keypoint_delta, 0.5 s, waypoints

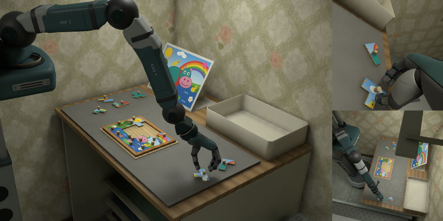R 149 795 1134, 0 99 -11, 100 0 2, 27, tips 15 26 124, 22 68 125, 4 68 125. Camera 850, 1 45 89, 100 -2 0

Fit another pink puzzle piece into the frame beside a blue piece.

R502514500514499501486499500t500507500i500491500m500492500
